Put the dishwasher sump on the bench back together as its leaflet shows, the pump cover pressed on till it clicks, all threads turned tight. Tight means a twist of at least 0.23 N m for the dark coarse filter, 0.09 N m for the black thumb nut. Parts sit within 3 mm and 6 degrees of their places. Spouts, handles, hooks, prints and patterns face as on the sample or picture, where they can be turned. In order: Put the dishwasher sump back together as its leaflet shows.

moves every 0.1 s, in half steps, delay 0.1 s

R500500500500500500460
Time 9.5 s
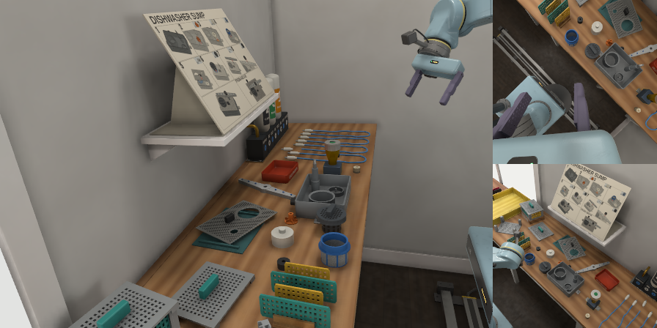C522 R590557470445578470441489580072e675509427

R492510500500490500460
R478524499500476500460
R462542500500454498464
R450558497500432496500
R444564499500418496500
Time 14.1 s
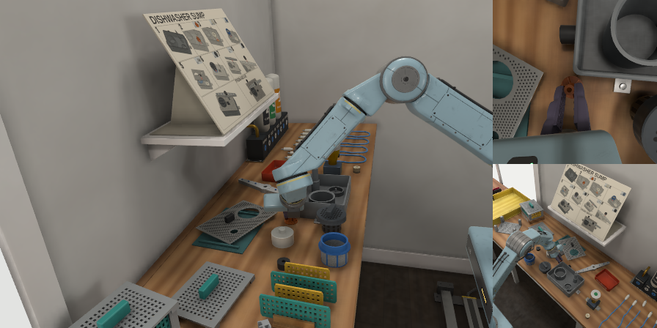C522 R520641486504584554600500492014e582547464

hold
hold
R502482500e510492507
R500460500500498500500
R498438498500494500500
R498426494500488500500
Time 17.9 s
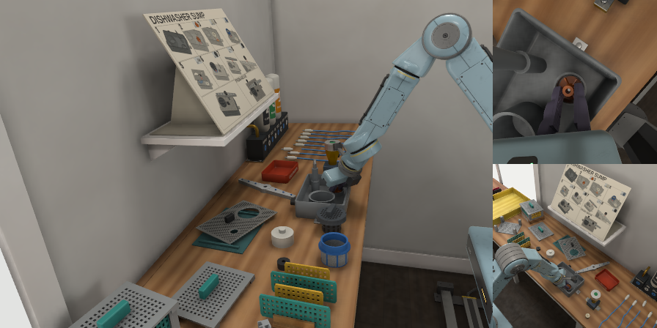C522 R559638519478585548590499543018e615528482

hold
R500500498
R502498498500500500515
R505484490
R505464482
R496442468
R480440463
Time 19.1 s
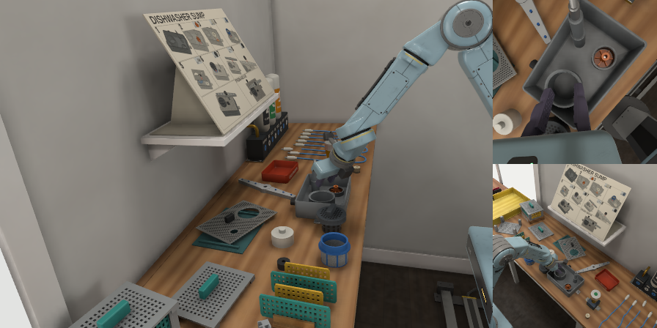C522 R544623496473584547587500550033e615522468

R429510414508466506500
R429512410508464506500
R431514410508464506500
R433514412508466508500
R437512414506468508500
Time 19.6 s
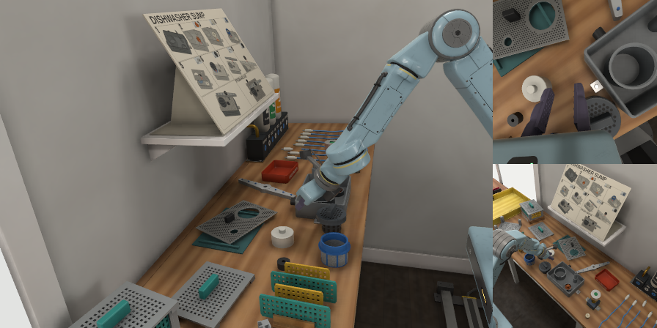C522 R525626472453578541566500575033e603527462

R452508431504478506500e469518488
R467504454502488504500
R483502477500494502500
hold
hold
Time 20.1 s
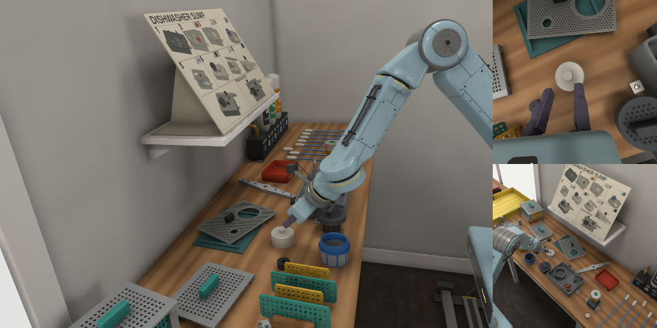C522 R517628461446576537557500582033e598530459

hold
R492510506
R483522509
R481530511
R483530511
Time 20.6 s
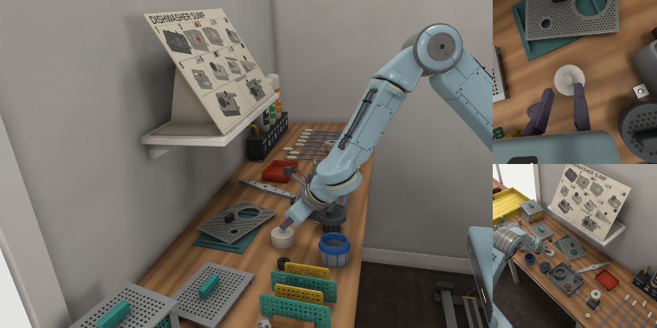C522 R514632463446576537557500582033e594533461

R485526509
R488522507500498500488
R492512502
R494504498
R496500496
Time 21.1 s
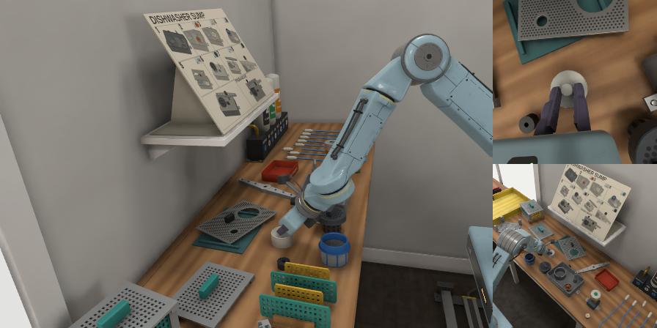C522 R511636464446576536556500583021e591537462

hold
hold
R500500500500500500488
hold
hold
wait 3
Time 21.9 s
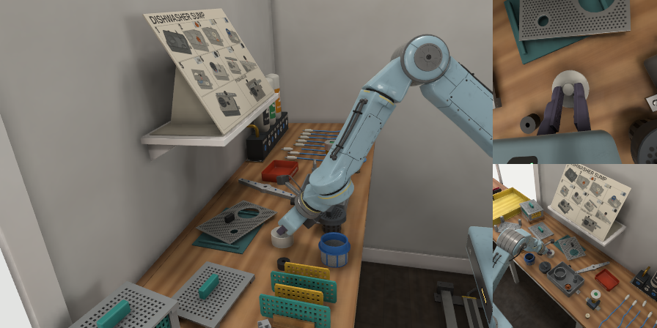C522 R511636464446576536556500583017e590537462

hold
hold
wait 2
R500482500
R502462502
R509450511
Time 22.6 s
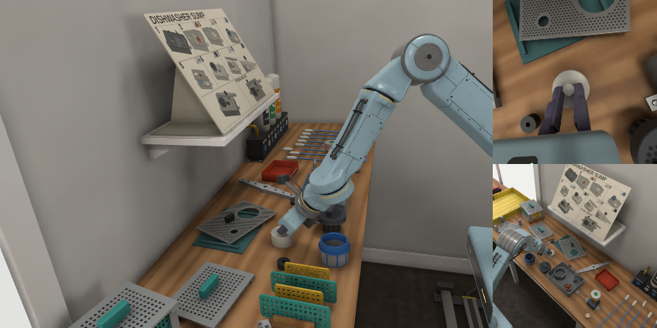C522 R511634464446576536556500583017e593534461

R521450523
R540452542
R559456560
R568464570e569462520
R570470574500502498500e569466520
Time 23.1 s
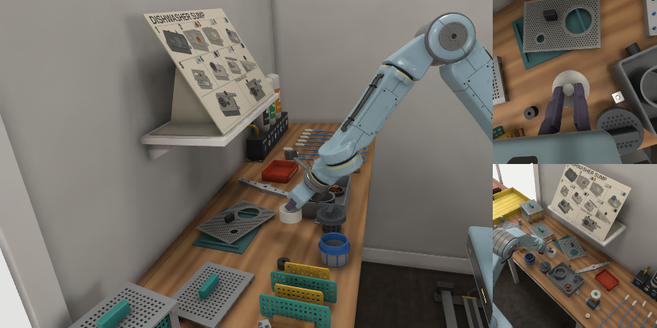C522 R522621474446576536556500583017e609523464

R570478576
R570484576
R568492578
R567498580
R565506582
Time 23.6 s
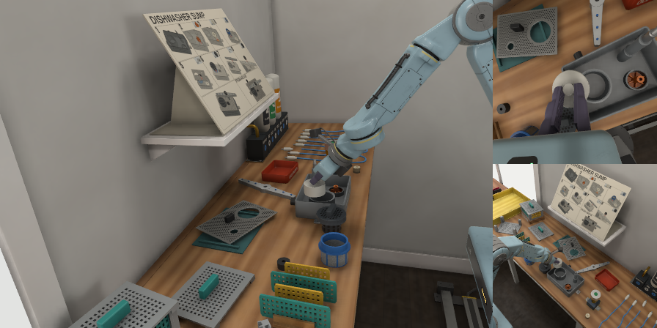C522 R541616495446576537556500583017e625517468

R561512584
R557522583
R550528577
R535530554
R520528533
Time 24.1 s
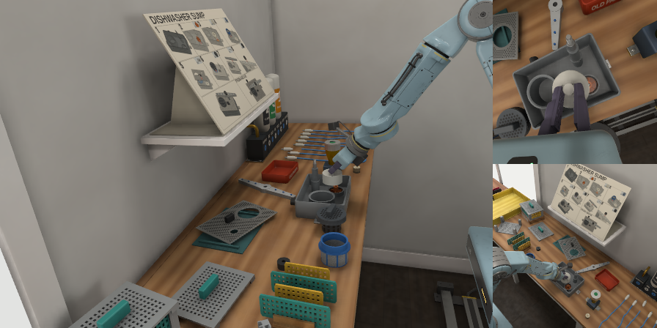C522 R556621517447576537557500582017e634520483

R509516515
hold
hold
hold
R498514500
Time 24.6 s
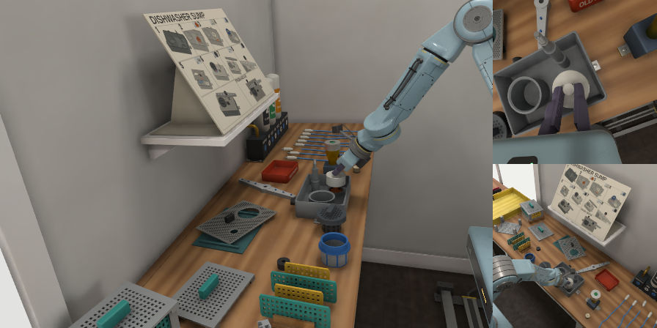C522 R558624520446576537557500582017e635522486

R498526500500500502500
R500530502
R500530500
R498528498
R498524500
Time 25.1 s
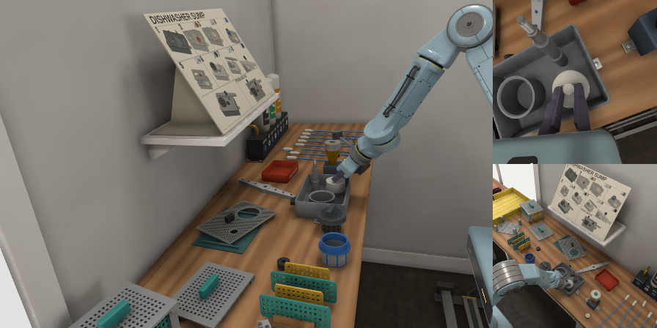C522 R558631520446576537557500582017e633527494

R498524502
R494526504
R492534506
R488540507
hold
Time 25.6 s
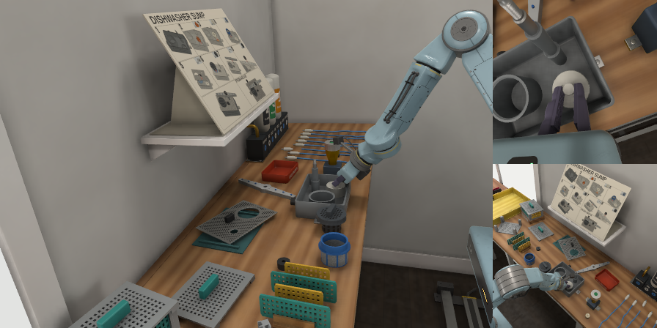C522 R558633520444574538557500582017e633529498

hold
R492530506
R494520504
R496510502
R498500500
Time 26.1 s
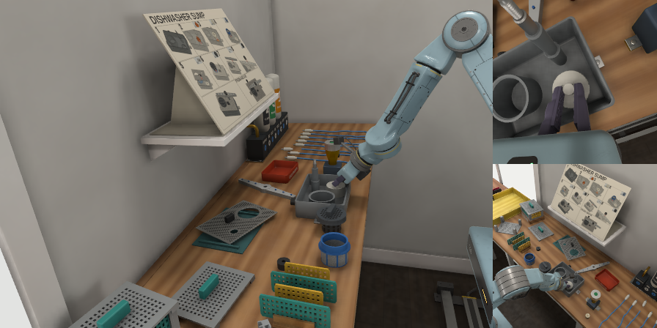C522 R558633520444574538557501582017e634529497

R498498500
hold
hold
R498498500500500500510
R498498500500500500508
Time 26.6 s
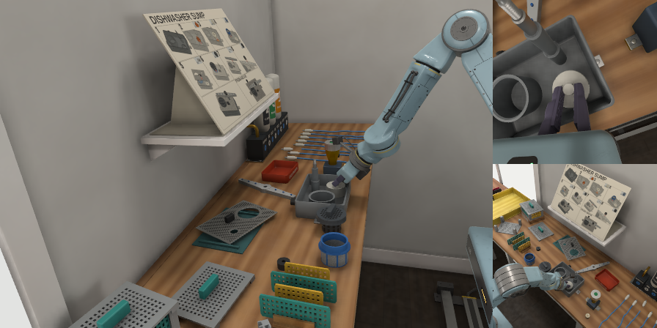C522 R558633520446575537557500582017e633528496

hold
hold
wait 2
R500500500
R502496502500498500540
R510484497500498500540
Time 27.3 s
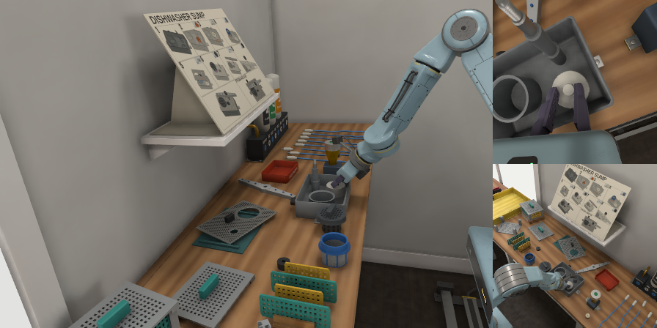C522 R558633520446575537556500583025e634528496

R515470485500498500540
R504464460500492500540
R490464435498482498500
R479468413498474498500
R472474402500470498500
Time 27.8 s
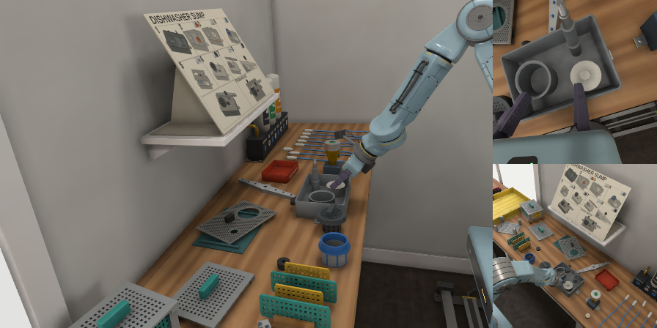C522 R558624507442576529545500589072e637520484

R468484398498466496500e492488469
R466490394498462496500e489494481
R468494396498462498500
R470498392500460498500
R474504394500462496500
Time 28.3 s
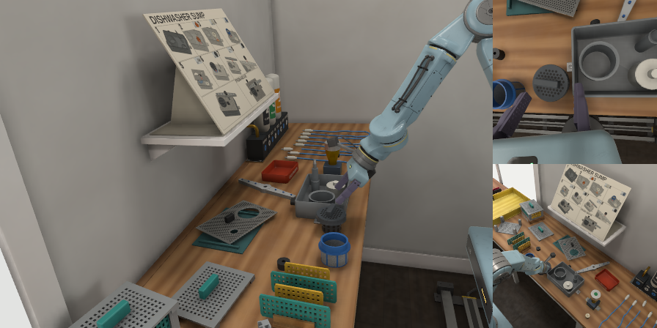C522 R549621478438578508512500599072e633518478

R474508394498464496500
R476508394498468498500
R482508403500472498500
R486508423500480498500
R489508447500488500500
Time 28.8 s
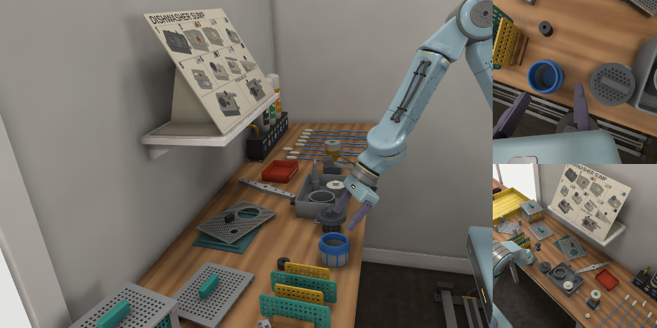C522 R543623451440580490484500599072e623519472

R495504476500494500500
hold
hold
hold
R490512497
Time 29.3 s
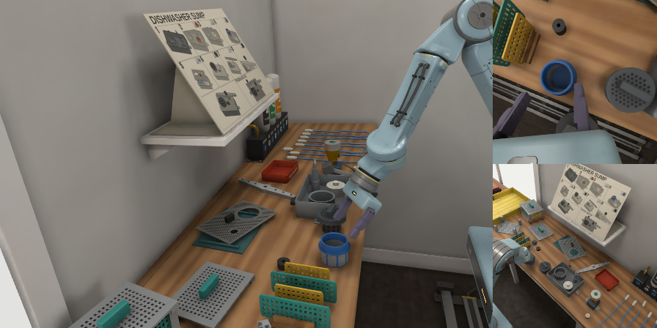C522 R542623448441580489481500598072e621520471

R482524495
R480530495
R482530497
R482528497
R486524497500500500494
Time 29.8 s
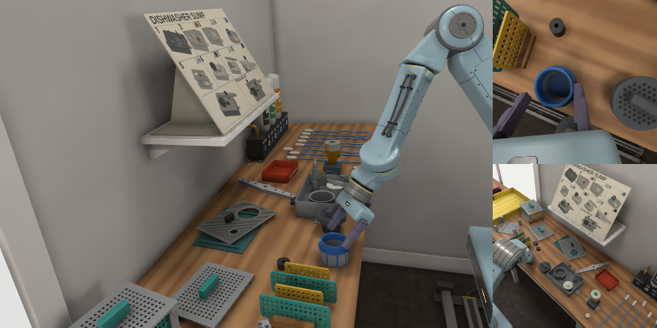C522 R537631447441580489482500598072e612526476

R494514494
R498504492
hold
hold
R502500500500500500493
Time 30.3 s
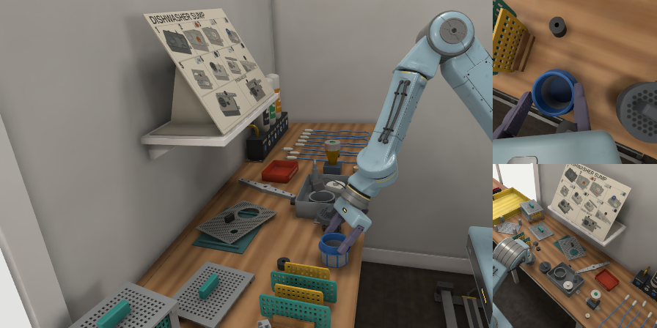C522 R536633446441580489482500598066e610527476

hold
R500500500
hold
R500500500500500500496
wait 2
R500482500
R500464504
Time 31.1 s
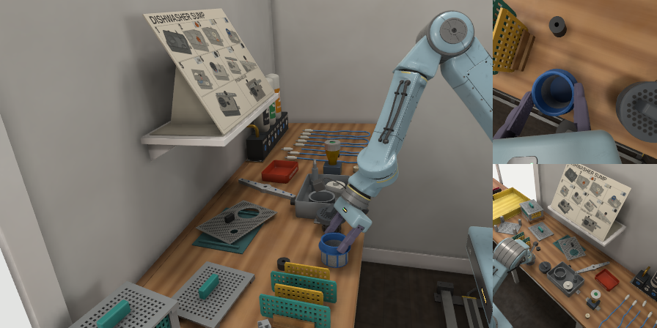C522 R537632446441580489482500598063e611526475

R501446516
R502436532
R505432554
R506436570
R505444582500504502500
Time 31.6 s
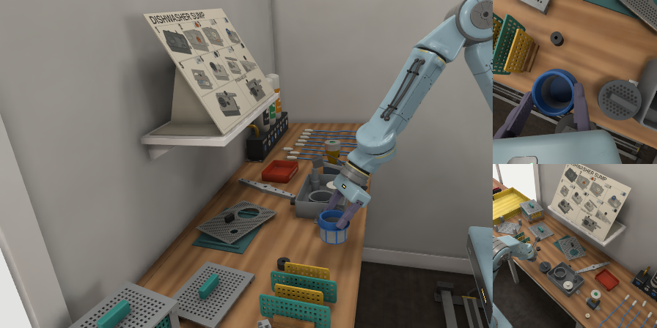C522 R537616455441580489481500598063e625516465

R509456591500510502500
R510474599500522500500
R510488603500532500500
R512504603500540498500
R514514603500542498500
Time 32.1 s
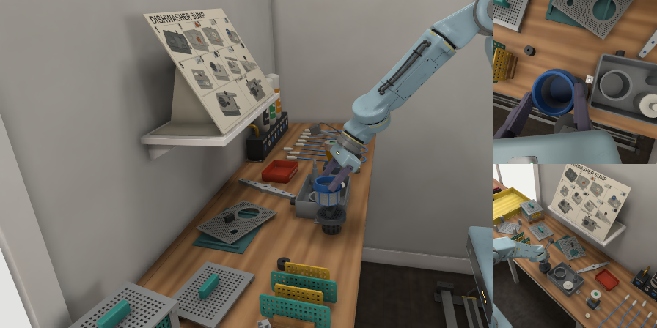C522 R540608481439579500500500600063e630514464

R514524599500540500500
R515530589500536500500
R510528567500526498500
R506522540500516500500
R505512520
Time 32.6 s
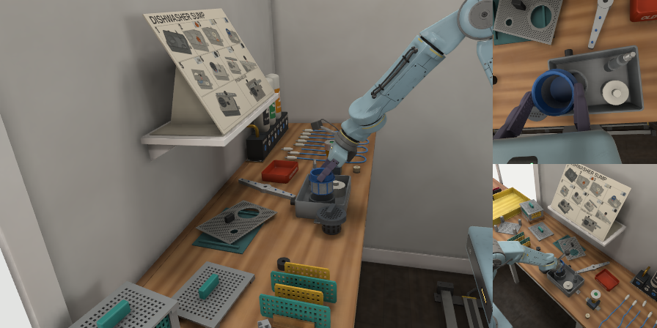C522 R544615504443580518531500595063e626518470

R504504506
hold
hold
R500514498502500500500
R500528498
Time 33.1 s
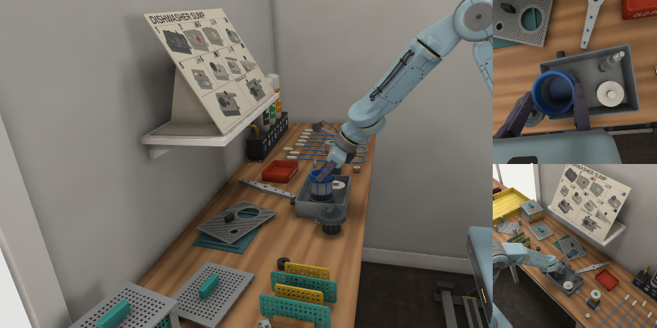C522 R544616505443580520533500594063e626518472

R498536498
R500536498
R500536500500500500505
R500534500
R500528500e491516523
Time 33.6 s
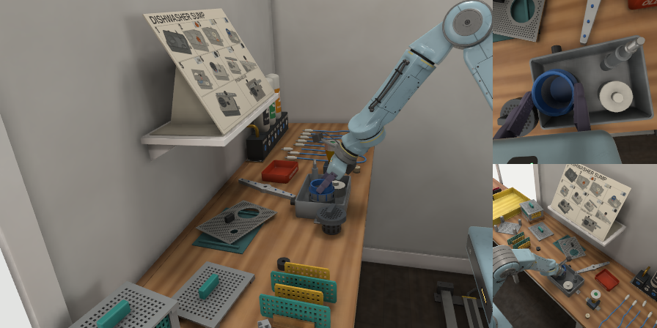C522 R544626505443580521533499594063e624524483

R500520500e491510514
Re496506508
hold
hold
hold
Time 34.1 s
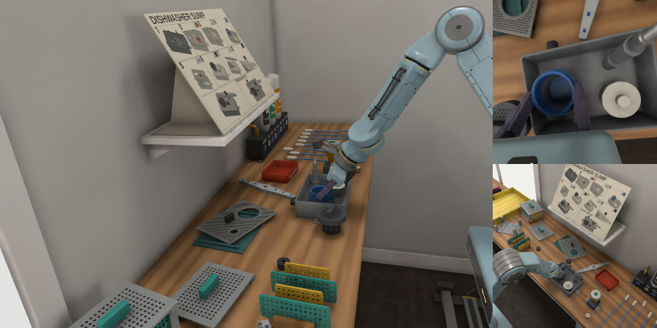C522 R544630505443580520533500594062e623525485

R500502500500500500510
hold
R500500500
hold
hold
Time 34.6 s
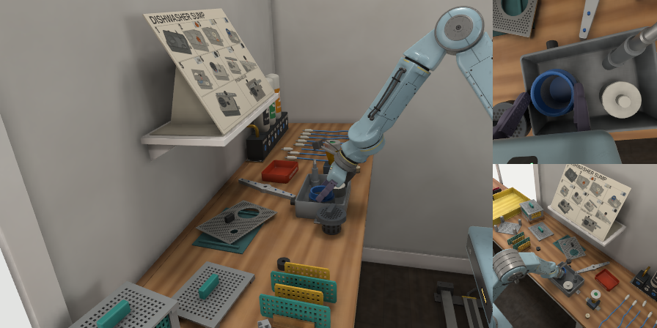C522 R544630505443580520533500594072e623525485

hold
R502500502
R504498504
R510486501
R510470495500496500460
R484462493500482500460
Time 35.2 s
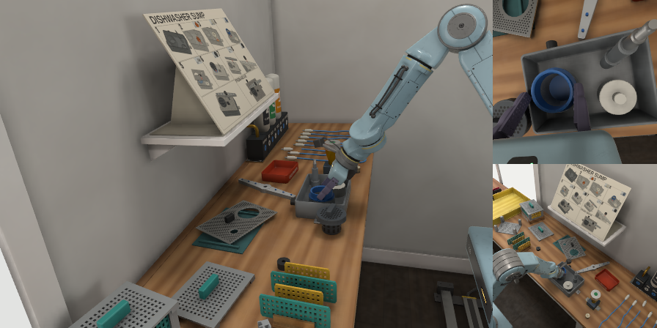C522 R546626505443580520532500595072e626523483

R448464497500466502460
R416474495498448504462
R400482492498432504500e456542541
R393494488498424506500e439560549
R393504480496424508500
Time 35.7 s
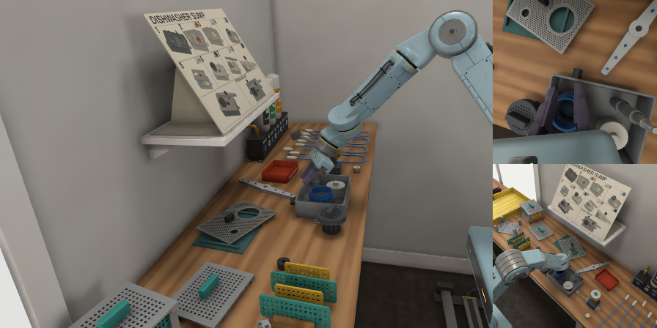C522 R523620503438577487481501598027e617531490

R403514482494430508500
R411518481494436506500e418592537
R415520481496446506500
R415520481498460506500
R415520483498472506500
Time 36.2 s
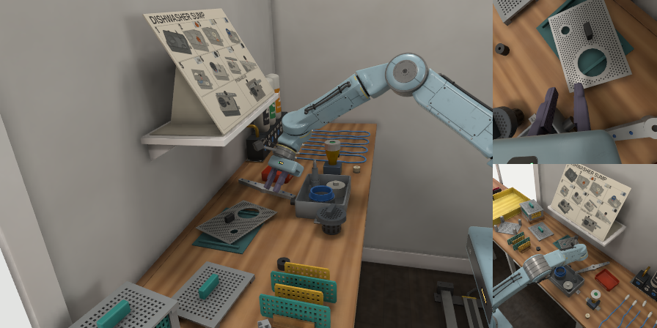C522 R498624498451573452432502573027e595556499

R413516483500486504500
R413514485
R427512488502500502500e438568462
R446508491
R470500494
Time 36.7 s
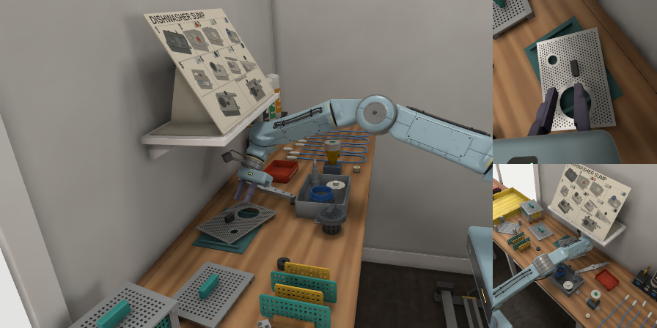C522 R478628494453572449427501568027e577577491

hold
R500500502
hold
hold
R494510494
R487522485500502502500
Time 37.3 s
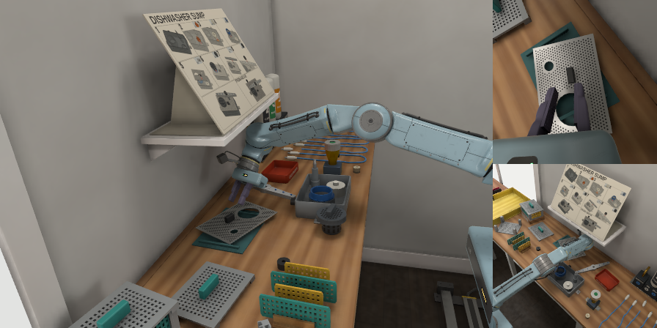C522 R477629494452572449427500569027e576579491

R483530481
R485528481
R485528485
R489526487500500500488
R497514490
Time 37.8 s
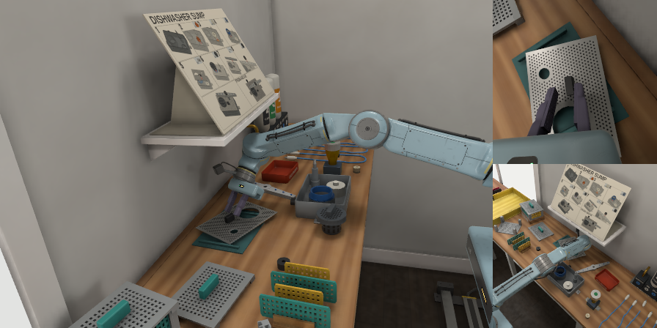C522 R473636489451571449428500569027e573584488

R502504492
hold
hold
hold
R502500500500500500492
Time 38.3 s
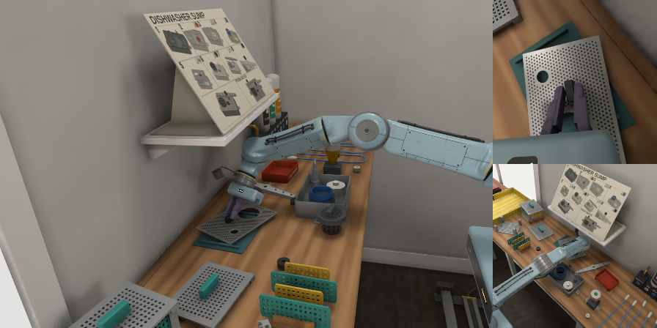C522 R473638488451571449428500569015e573583488

hold
R500500500
hold
hold
hold
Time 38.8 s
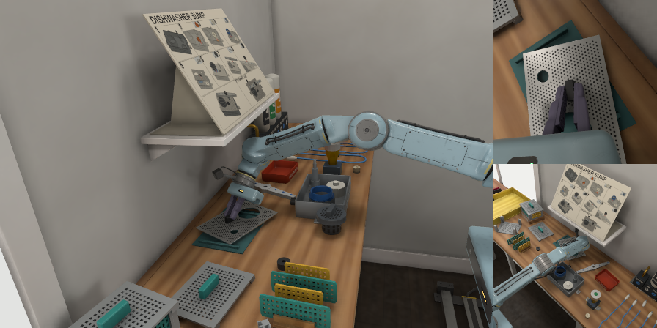C522 R473638488451571449428500569012e573583488

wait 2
R500482500
R502464500500502500500
R514460497500514498500
R528472496498524496500
R536474496498528496500
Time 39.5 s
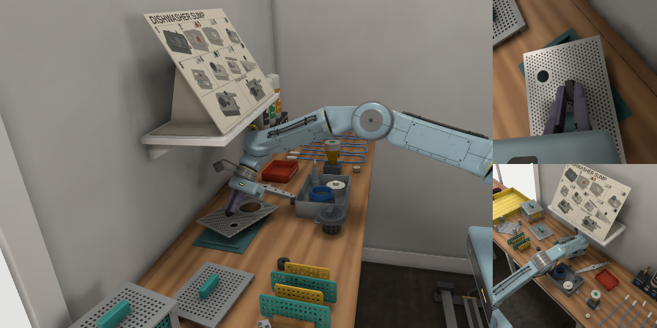C522 R476631487448572454435501576012e577571487

R542476498500534494500
R552474501500546492500
R560472503498552492500e554402469
R564472506501556490500e551408453
R569472512503566488500
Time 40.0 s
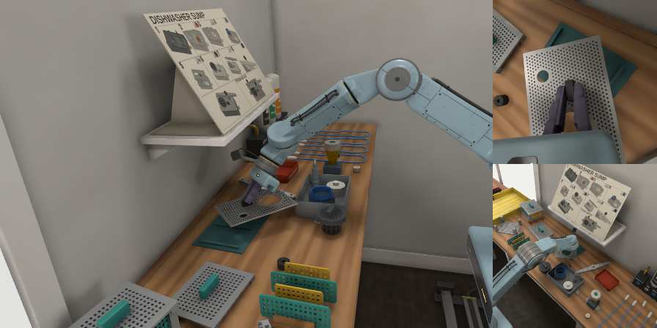C522 R490624488438576479473505596012e590545480

R569468512505570488500
R559472513505562490500
R547478513504552492500
R541480512504548494500
R539480512506546494500
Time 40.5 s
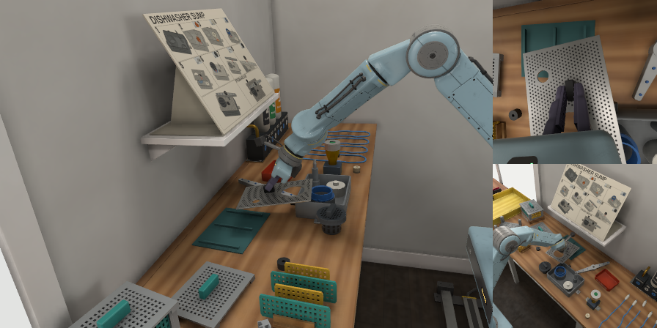C522 R506617491443581515529502596012e596530453

R539480514506544494500
R539478512506544496500
R541480512508546496500
R543478515508548496500e486520401
R545476517510552499500e484530403
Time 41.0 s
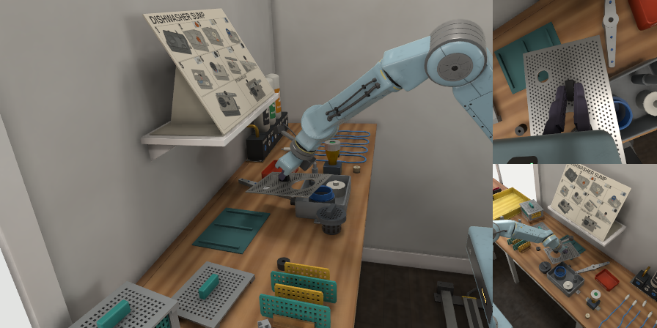C522 R518612496458581541566496575012e594531428

R551474521510556499500
R557472521512562501500
R570466530514574503500
R582464535514582505500
R586468539514582509500
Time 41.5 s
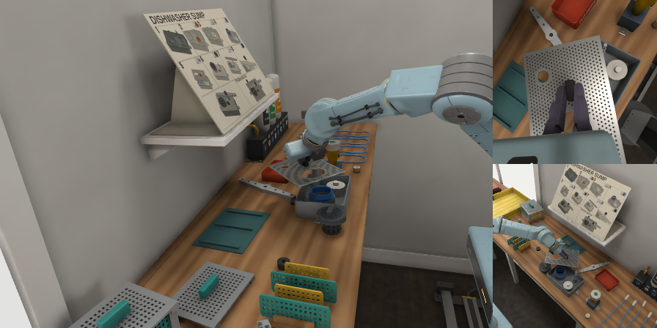C522 R537604504492575565598494519012e586546405

R580480539512574509500
R564500534508558506500
R543522525504542502500
R523538513502530500500
R510544507502518500500
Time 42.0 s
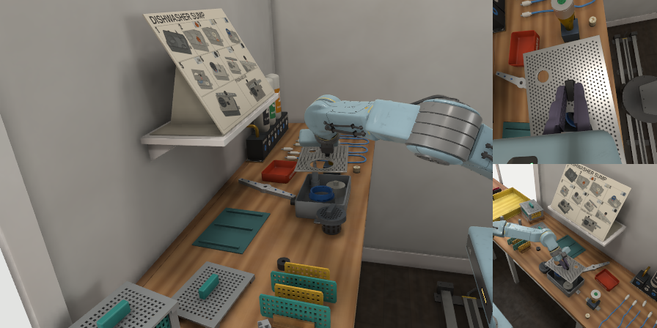C522 R552606512521572566595500469012e576560404

R504542502
R500530498500502500500
R498514498
hold
hold
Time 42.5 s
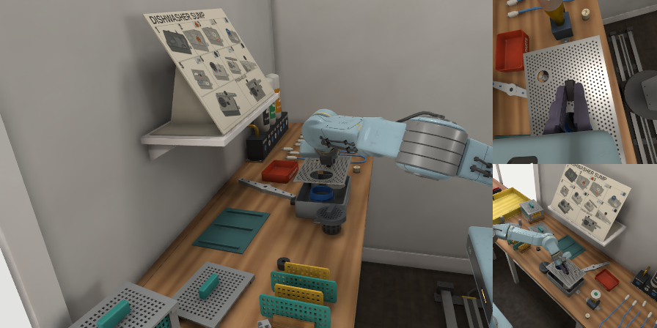C522 R552613512524572566594500466012e574565404

R498512500
R498526502498498500500
R498532502
R500534500
R500534498
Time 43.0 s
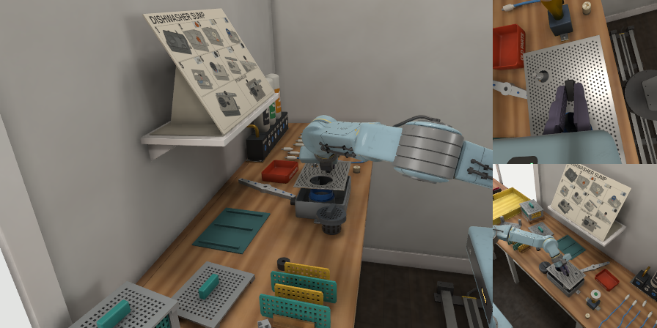C522 R552619512523572565594500466012e572568405

R500532500
R500530500
R500528500
R500522500
R498516500
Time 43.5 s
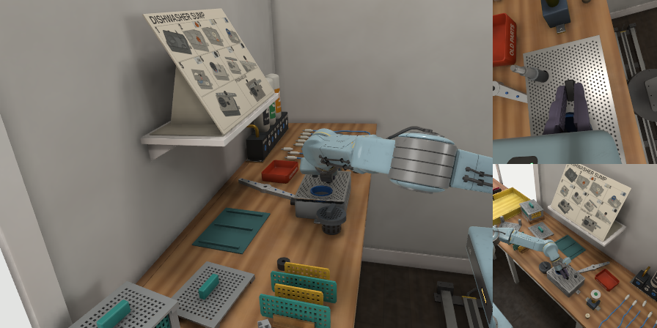C522 R552627512524572565594500466012e570572405

R500510500
hold
hold
hold
R500500500500500500510
R500500500500500500507e502494500
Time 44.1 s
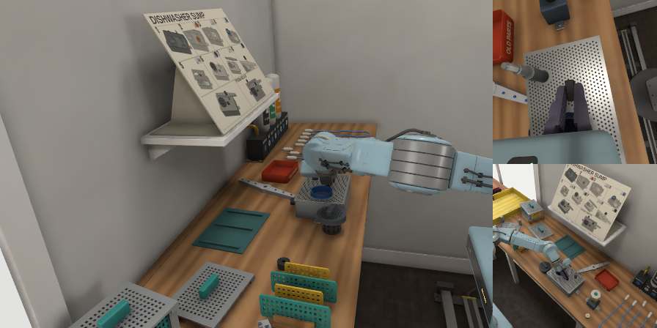C522 R552628512523572565594500466013e570572405

Re502496500
hold
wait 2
R502500498
R504498498500500500510
R504480498
